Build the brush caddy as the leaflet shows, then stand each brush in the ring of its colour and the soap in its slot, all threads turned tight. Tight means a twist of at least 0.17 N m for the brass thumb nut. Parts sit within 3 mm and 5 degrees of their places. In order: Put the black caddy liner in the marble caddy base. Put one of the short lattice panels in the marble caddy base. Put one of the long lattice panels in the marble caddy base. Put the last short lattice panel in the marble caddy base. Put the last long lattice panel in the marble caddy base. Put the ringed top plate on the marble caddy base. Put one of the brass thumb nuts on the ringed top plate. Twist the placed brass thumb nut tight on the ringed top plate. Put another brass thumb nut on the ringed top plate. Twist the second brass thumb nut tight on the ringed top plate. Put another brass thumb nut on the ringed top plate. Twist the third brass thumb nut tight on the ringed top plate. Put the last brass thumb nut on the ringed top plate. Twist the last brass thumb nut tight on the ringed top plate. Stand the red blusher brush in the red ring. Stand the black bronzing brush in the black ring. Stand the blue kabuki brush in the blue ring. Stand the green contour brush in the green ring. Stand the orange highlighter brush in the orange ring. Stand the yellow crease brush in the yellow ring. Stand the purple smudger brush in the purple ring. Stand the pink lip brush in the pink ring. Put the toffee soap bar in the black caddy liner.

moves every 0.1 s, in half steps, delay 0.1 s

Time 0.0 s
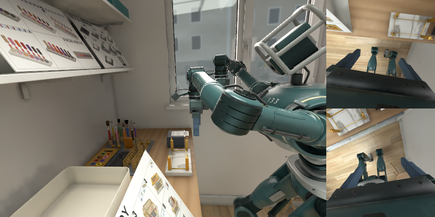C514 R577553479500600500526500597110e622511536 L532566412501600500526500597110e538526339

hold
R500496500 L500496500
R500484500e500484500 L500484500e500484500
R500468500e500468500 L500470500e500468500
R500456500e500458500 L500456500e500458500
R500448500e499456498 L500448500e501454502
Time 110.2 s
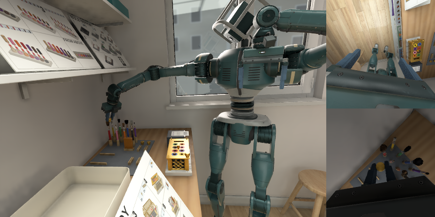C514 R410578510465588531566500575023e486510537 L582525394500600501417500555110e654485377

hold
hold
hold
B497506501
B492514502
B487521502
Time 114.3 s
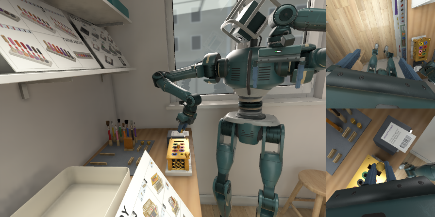C514 R523593481470588537579501561023e495521514 L595524393500600501416500555110e666484377

R522528494
R510520498
hold
hold
hold
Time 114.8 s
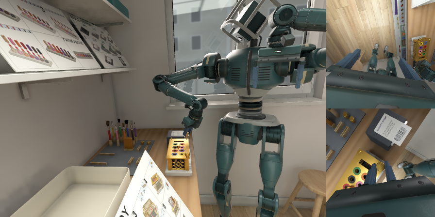C514 R528598480471588537580501561023e496524510 L595524393500600501416500555110e666484377

hold
hold
R500498500
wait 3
R498508500
R498518500500502500500
R498524500
R500522500e502504492
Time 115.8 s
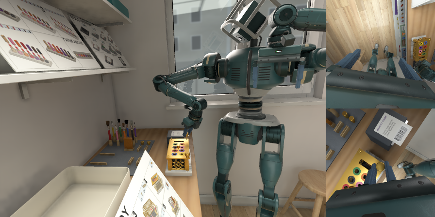C514 R527600480471588537580501560023e496525510 L595524393500600501416500555110e666484377

hold
R500504500
hold
hold
R500500500500500500510
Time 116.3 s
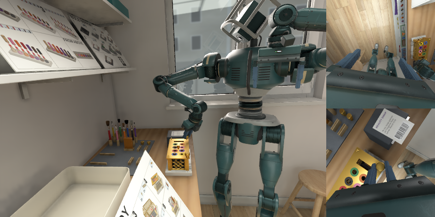C514 R527602480471588537580501560023e496525509 L595524393500600501416500555110e666484377

hold
hold
hold
hold
R500500500492500494500
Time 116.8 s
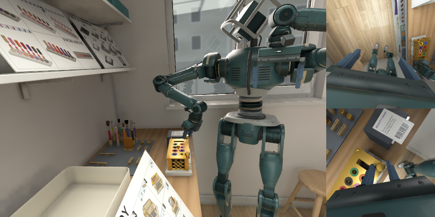C514 R527602480471588537580501560033e496525509 L595524393500600501416500555110e666484377

R500502498484500488500
R500502500476500482500
R502502500472500478500
R502502498470500476500
R502502498470500476500
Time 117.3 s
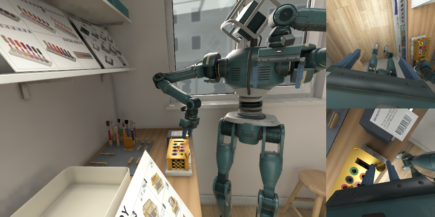C514 R528602480486597518580501560033e496521526 L595524393500600501416500555110e666484377

R502502498472500478500
R502500498476492480500
R502500498486460486500
R500500500494426494500
R500500500500408500500
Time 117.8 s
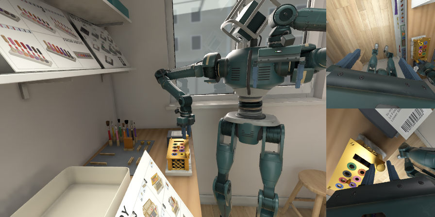C514 R528603479499600500561501580033e499516540 L595524393500600501416500555110e666484377

R500500500500404502500
R500500500500404500500
R498500500500404500500
R498500500500404500500
R500500500500404500500e498494490
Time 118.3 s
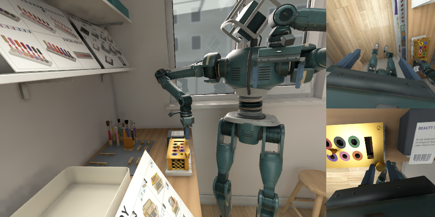C514 R528603479499600500478500597033e499516540 L595524393500600501416500555110e666484377

R500500500502402500500
R500500500500404500500
R500500502500406500500
R500500502500410500467
R500500500500446500500
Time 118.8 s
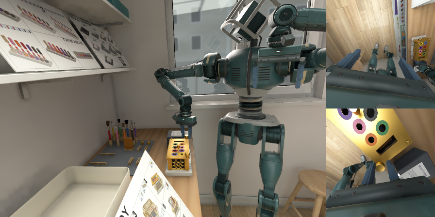C514 R528603479499600500409499541027e498515539 L595524394500600501416500555110e666484377

R500500500500490500500
R498500500500544502500
R498500500500584502500
R498500500500604500500
R498500500500608500500
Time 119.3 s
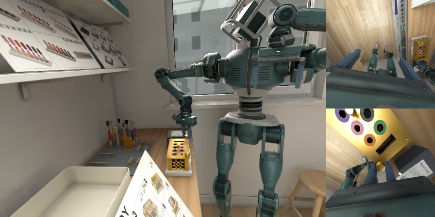C514 R528603479499600500438500578023e499516539 L595524393500600501416500555110e666484377

R498500500502608500500e498498498
R498500500500608500500
R498500500500608500500
R498500500502608500500
R498500500502608500500
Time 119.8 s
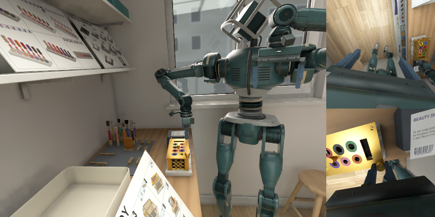C514 R528603479499600500531500595023e499516539 L595524393500600501416500555110e666485377

R498500500500606500500
R498500502502606500500
R498500502502606500500e498496498
R498500502502608500500
R500500500502608500500
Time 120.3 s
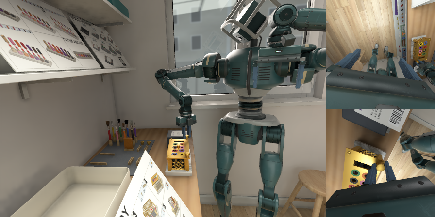C514 R528603479499600500596501527023e499516540 L595524393500600501416500555110e666484377

R500500502500608500500
R500500502500608500500
R500500502500608500500
R500500500500608498500
R500500500500608498500
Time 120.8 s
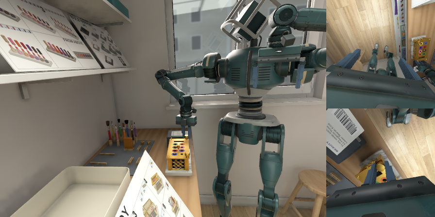C514 R528603479498600500576501435023e499518540 L595524393500600501416500555110e666484377

R500500500500608498500e500498498
R500500500500606498500
R502500500500608500500
R502500500500608500500
R502500500500608500500
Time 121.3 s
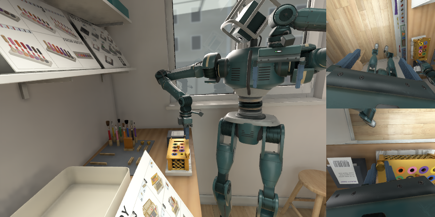C514 R528603479499600500478500402023e499518540 L595524393500600501416500555110e666484377

R502500500500608500500
R502500500500602498500
R502498500500564498500
R502498500500524500500
hold
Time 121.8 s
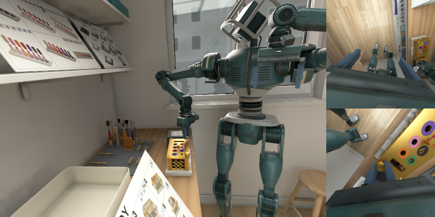C514 R528603479499600501428499431023e500519541 L595524393500600501416500555110e666484377

hold
R500498500500498500510
R500496500500488500500
R498496500500452500500e498492498
R498498500500416500500
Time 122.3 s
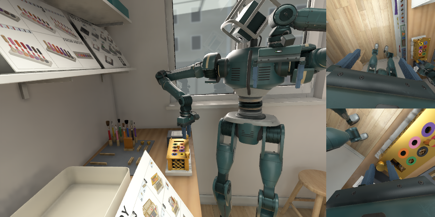C514 R528602480499600501439500421033e499518541 L595524393500600501416500555110e666484377

R498500500500398500500
R500502500500394500500
R500502500500392500500
R500500500500392500500
R498500500500392500500
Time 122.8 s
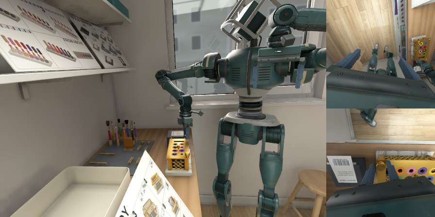C514 R528602479499600500530501405033e499518541 L595524393500600501416500555110e666484377

R500500500500392500500
R500500500500392500500e496492500
R500500500500392500500
R498498500500394500500
R500500500500392500500
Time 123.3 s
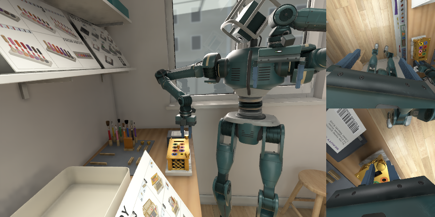C514 R527602479499600501598501482033e499517540 L595524393500600501416500555110e666485377

R500500500498394500500
R500500500500392500500
R500500500500392500500
R500500500500392500500e498494494
R500500500500392500500
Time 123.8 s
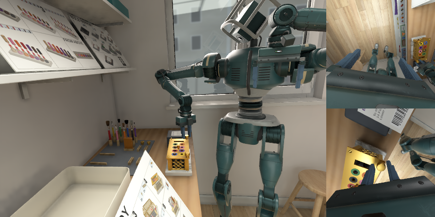C514 R528602479499600500576501565033e499516540 L595524393500600501416500555110e666485377

R500498500500392500500
R500500502500392500500
R500500502500392500500
R500500500500392500500
R500500500500392500500
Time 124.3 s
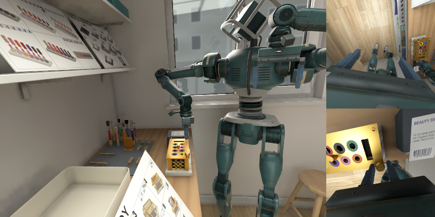C514 R528602480499600500488500599033e499516540 L595524393500600501416500555110e666485377

R498500500500392500500
R498500500500394500500e498492492
R500500500500394500500
R500500498500400500467
R500500500502438500500
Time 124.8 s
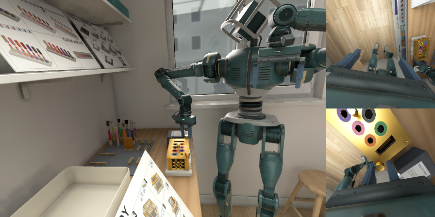C514 R528602479499600500412499547028e498515539 L595524393500600501416500555110e666484377

R500500500500486500500
R496500504500542502500
R496500502502586502500
R498500502502606500500
R498500502500612500500
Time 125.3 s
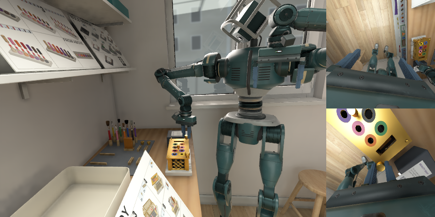C514 R528602479499600500437500577023e499515539 L595524393500600501416500555110e666484377

R498500502500610500500
R498500502500610500500
R498500502502608500500
R498500502502608500500e498496496
R498500500502608500500
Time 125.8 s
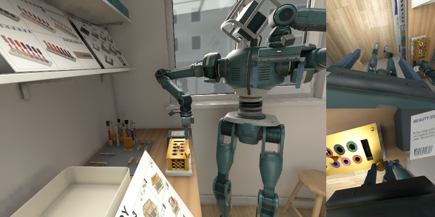C514 R528602479499600500531500595023e499516540 L595524393500600501416500555110e666484377

R498500500502608500500
R498500500502608500500
R498500500502606500500
R498500500500608500500
R498500498500608500500
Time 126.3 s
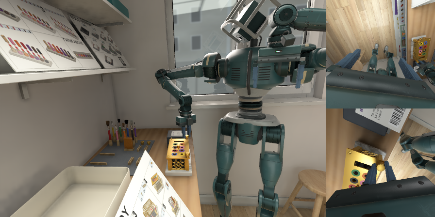C514 R528602480499600500596501528023e499517540 L595524393500600501416500555110e666484377

R498500498500608500500
R498500498500606500500
R498500498500608500500e498496498
R498500498500608500500
R496500498500608500500
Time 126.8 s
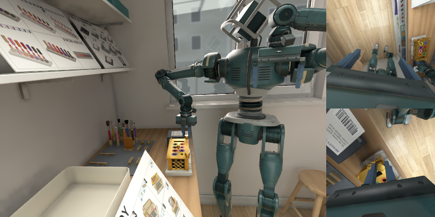C514 R528602480499600500576501435023e499517540 L595524393500600501416500555110e666484377

R496500498500608500500
R496500498500608500500
R496500500500608500500
R496500500500608500500
R496500500500608500500
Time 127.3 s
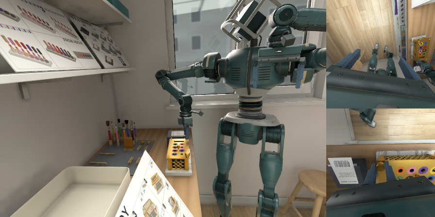C514 R528602479499600500488500401023e499518541 L595524393500600501416500555110e666484377

R496500500500608502500
R496500500500600502500e498496498
R496500500500564500500
hold
hold
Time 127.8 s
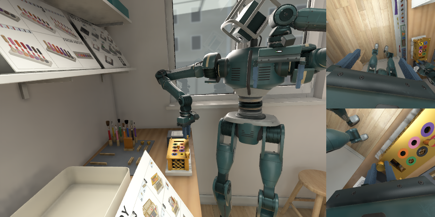C514 R528602479499600500428499430023e499518541 L595524393500600501416500555110e666484377

hold
R496500502502498502510
R498500502502488502500
R498500502500452500500
R500500500500414500500
R500500500500396500500
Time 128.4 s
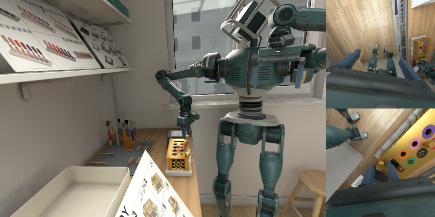C514 R527602480499600500446500416033e499518541 L595524393500600501416500555110e666484377

R500500500500392500500
R500500500500392500500
R500500500500394500500
R500500500500394500500
R500500500500392500500
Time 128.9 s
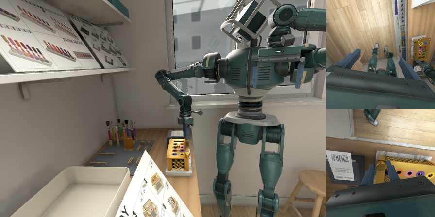C514 R527602479499600501540501408033e499518541 L595524393500600501416500555110e666484377

R500500500498392500500e498492498
R500500500498394500500
R498500500500392500500
R500500500500392500500
R500500500500392500500
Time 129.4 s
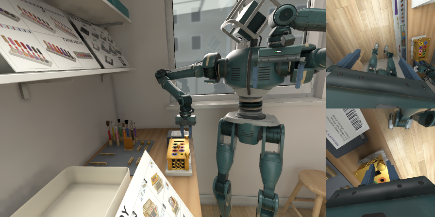C514 R527602480499600501599501483033e499517540 L595524393500600501416500555110e666484377

R500500500500394500500
R500500500500394500500
R500500500500392500500
R500500500500392500500
R500500500500394500500e496490496
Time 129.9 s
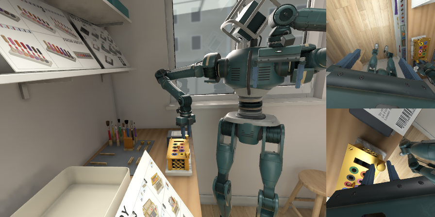C514 R527602479499600501569500573033e499517540 L595524393500600501416500555110e666484377

R500500500500392500500
R500500498500392500500
R500500500500392500500
R498500502500392500500
R498500502500392500500
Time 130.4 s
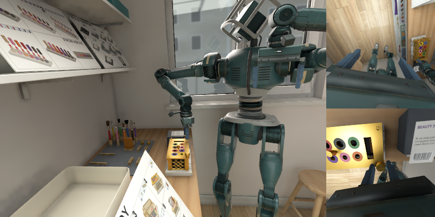C514 R528602479499600500478500597033e499515539 L595524393500600501416500555110e666484377

R500500500500394500500
R500500500500394500500
R500500500500400500467
R500500500500438500500
R500500500500486500500
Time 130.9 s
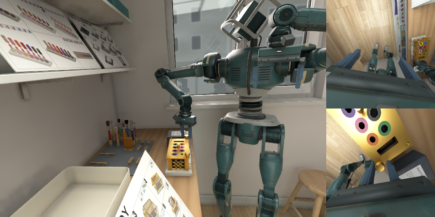C514 R528602479499600500409499541027e499515539 L595524393500600501416500555110e666484377

R496500502502542500500
R496500502502586500500
R496500502500606502500e498494498
R498500502500610502500
R498500502500610500500
